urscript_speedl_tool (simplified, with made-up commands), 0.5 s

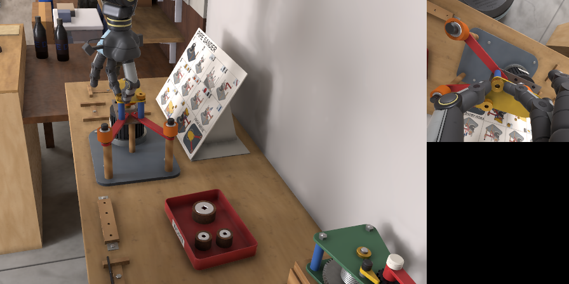R -209 529 1132, 0 100 0, -64 0 77, 19, tips 0 -23 175, 30 100 174, 0 19 177, -30 100 174. Camera 1572, 4 51 86, 100 -7 0

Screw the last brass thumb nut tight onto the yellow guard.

speedl(in_tool([0.000, -0.001, -0.001, 0.00, 0.00, 1.70]), a=5)
rq_move(248)
set_thumb([0.000, 0.000, 0.000])
set_index([0.000, -0.002, 0.001])
set_middle([0.000, 0.000, 0.000])
set_ring([0.000, -0.007, 0.002])
